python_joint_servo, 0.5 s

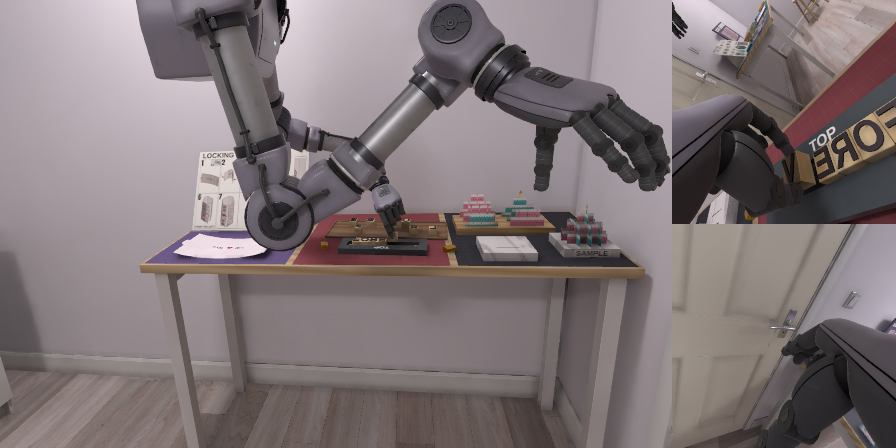R joints 5 0 128 -29 -88 43, 464 -353 354, 32 -3 -95, 60 -76 23, 96, tips 15 -12 123, 26 105 124, 5 106 125, -16 106 122, -40 102 103. L joints -12 41 86 91 -68 -116, 341 392 56, 32 -12 -94, 2 99 -12, 17, tips 14 -23 124, 22 -66 126, 5 -45 62, -12 -43 56, -28 -40 51. Torso joints 697. Base. Camera 178 -827 462, 0 96 -29, 100 -2 -6
right.servo_j([0.093, -0.003, 2.234, -0.505, -1.542, 0.758])
right.gripper.move(0.096)
right.move_thumb(0.015, -0.012, 0.123)
right.move_index(0.026, 0.105, 0.124)
right.move_middle(0.005, 0.106, 0.125)
right.move_ring(-0.016, 0.106, 0.122)
right.move_little(-0.040, 0.102, 0.103)
left.servo_j([-0.203, 0.708, 1.502, 1.583, -1.187, -2.022])
left.gripper.move(0.017)
left.move_thumb(0.014, -0.023, 0.124)
left.move_index(0.022, -0.066, 0.126)
left.move_middle(0.005, -0.045, 0.062)
left.move_ring(-0.012, -0.043, 0.056)
left.move_little(-0.028, -0.040, 0.051)
torso.move(0.697)
base.move(0.000, 0.000, 0.000)

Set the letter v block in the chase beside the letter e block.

right.servo_j([0.093, -0.002, 2.235, -0.503, -1.543, 0.759])
left.servo_j([-0.185, 0.691, 1.476, 1.563, -1.212, -2.033])
left.gripper.move(0.002)
left.move_thumb(0.018, -0.041, 0.120)
left.move_index(0.021, -0.049, 0.120)
left.move_middle(0.005, -0.044, 0.063)
